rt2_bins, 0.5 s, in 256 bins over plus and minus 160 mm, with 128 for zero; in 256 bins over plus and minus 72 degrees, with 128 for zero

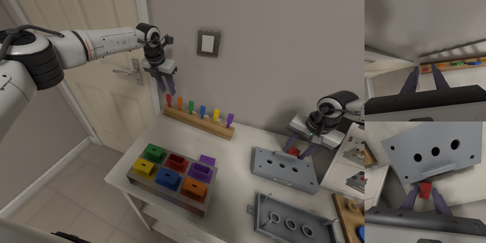R 600 -301 15, 15 -10 -98, 54 84 0, 46. L 701 253 138, 33 -8 -94, -22 -98 0, 41. Base. Camera 149 23 502, 70 21 -69, 28 -96 0

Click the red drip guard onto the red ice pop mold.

0 128 128 128 128 128 128 211 128 128 128 128 128 128 173 128 128 128
